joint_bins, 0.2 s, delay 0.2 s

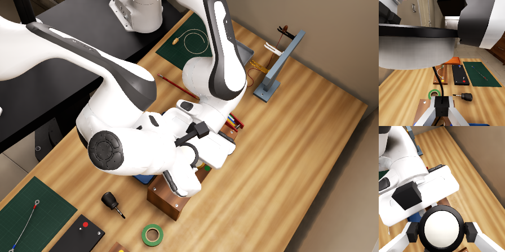R joints 6 11 16 104 40 47 103, 670 -54 339, 17 62 -77, 97 -26 0, 64. L joints 23 22 2 110 108 54 -134, 650 -42 244, 22 -96 -19, -97 -23 0, 0. Camera 865 -365 1221, -24 38 -89, 68 72 12

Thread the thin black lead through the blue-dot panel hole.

124 130 126 138 137 119 117 171 136 134 126 120 107 110 147 0
